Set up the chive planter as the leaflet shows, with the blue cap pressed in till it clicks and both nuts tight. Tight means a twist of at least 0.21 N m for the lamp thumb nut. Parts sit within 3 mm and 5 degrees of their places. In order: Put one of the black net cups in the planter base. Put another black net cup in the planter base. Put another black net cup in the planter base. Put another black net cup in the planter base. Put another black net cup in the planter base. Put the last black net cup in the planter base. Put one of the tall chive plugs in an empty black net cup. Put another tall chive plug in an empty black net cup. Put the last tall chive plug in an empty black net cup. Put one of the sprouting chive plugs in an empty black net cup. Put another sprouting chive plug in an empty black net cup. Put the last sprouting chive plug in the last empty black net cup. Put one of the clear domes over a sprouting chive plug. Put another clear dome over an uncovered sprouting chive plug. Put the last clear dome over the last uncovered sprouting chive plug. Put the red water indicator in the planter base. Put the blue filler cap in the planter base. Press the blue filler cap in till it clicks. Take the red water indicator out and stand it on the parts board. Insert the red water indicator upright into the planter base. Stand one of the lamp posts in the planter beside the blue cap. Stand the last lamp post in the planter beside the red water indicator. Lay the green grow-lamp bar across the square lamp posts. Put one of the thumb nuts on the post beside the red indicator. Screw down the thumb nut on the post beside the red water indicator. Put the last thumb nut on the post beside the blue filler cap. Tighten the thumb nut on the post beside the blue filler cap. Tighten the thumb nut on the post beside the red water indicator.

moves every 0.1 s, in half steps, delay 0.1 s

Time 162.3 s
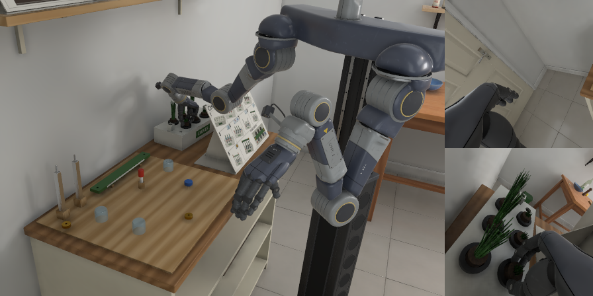C527 R472682682500600500561500579025t515525625i524564626m506564625r490543556l478542552e514626607 L529626442500600500581500558096t515512623i521394624m504394625r487393622l472396602e582643468

hold
hold
hold
R504496498
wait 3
Rt501505499i499496499m500499500
R503496500t499500500i500499500m500499500
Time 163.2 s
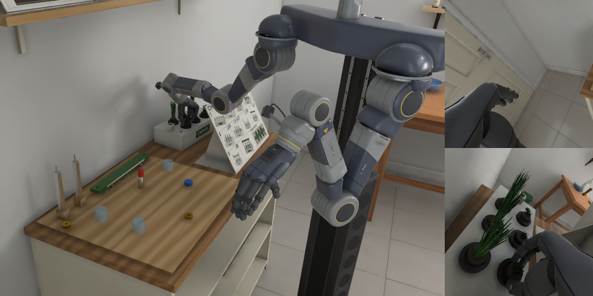C527 R472682681499600500561500579025t515525625i524564626m506564625r490543556l478542552e514626607 L529626442500600500581500558096t515512623i521394624m504394625r487393622l472396602e582643468

R503494500t500498500i500502500m500502500
R503490500t500497500i500503500m500503500
R503474500t500497500i500504500m500504500e504496508
R502456497t500493500i500510500m500509500r500499502l500499502
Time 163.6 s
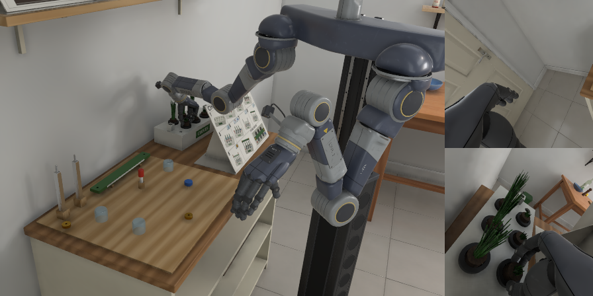C527 R472681681500600500562501579030t514522625i524567626m506567625r490543556l478542552e515626608 L528626442500600500581500558096t515512623i521394624m504394625r487393622l472396602e582643468

R502452484500496500500t501491500i500513500m500512500r500498504l500498503
R498460464500492500500t501494500r500499503l500499502
R492468435500490500500i499504499r500497504l501498503
R486476412500488500500r500499505l501498503
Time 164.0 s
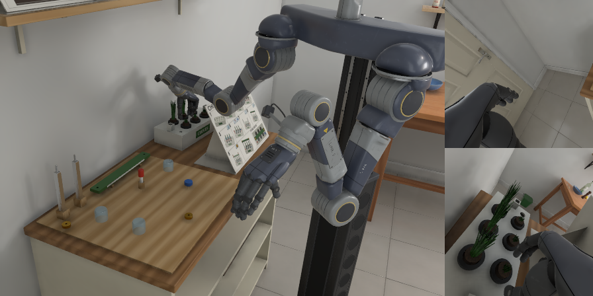C527 R471671676499600500558500581050t515514625i524580626m506578626r490541560l478540554e518631604 L529626442500600500581500558096t515512623i521394624m504394625r487393622l472396602e582643468

R484486401500486500500
R484496398498484499500t500501500r500501503l500500502
R483504400498486499500
R484508401500486500500r500500502l500500501
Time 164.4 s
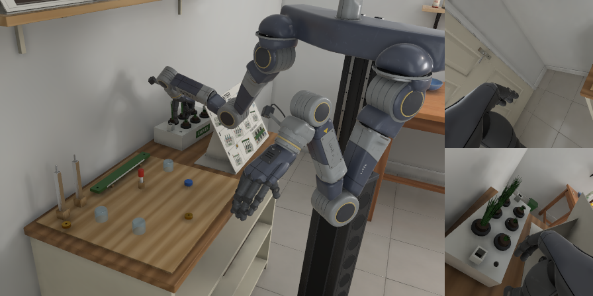C527 R467669654500600500549500587050t515514625i523579625m506579626r490540565l478538558e522638593 L528627442500600500581500558096t515512623i521394624m504394625r487393622l472396602e582643468

R484512401500486500500r500500501l501500501e518522464
R484518401498486499500e518518468
R485524404498486499500l500501501e516516467
R485530406500486500500e516514467
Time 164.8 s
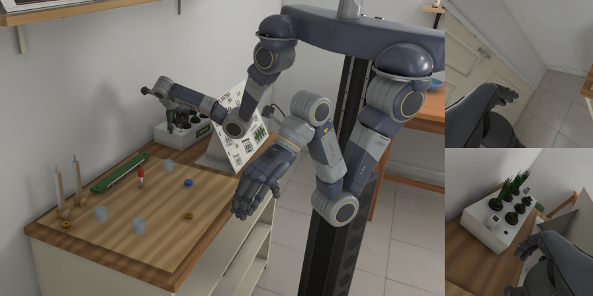C527 R463673632500600500539500592050t515514625i523579625m506579626r490540566l479538559e526643585 L529626442500600500581500558096t515512623i521394624m504394625r487393622l472396602e582643468

R486540409499484502500
R486550419499486502500
R490552444500488500500
R498548469498490499500
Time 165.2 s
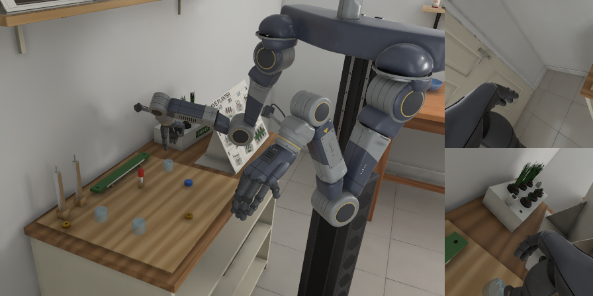C527 R459683613500600501529500596050t515514625i523579625m506579626r490540566l478539559e529645579 L529626442500600500581500558096t515512623i521394624m504394625r487393622l472396602e582643468

R500528486
R502508497
hold
hold
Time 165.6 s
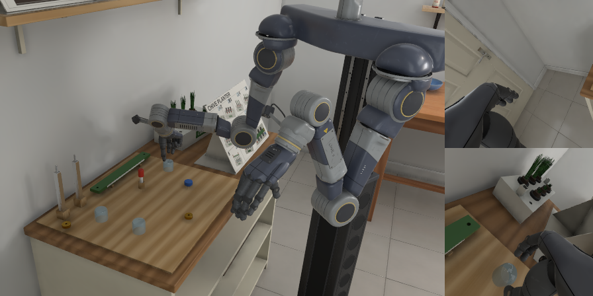C527 R459688610500600500526500597050t515514625i523579625m506579626r490540566l478539559e530646578 L529626442500600500581500558096t515512623i521394624m504394625r487393622l472396602e582643468

R506520502
R509542504
R508548503502500501500
R504540501
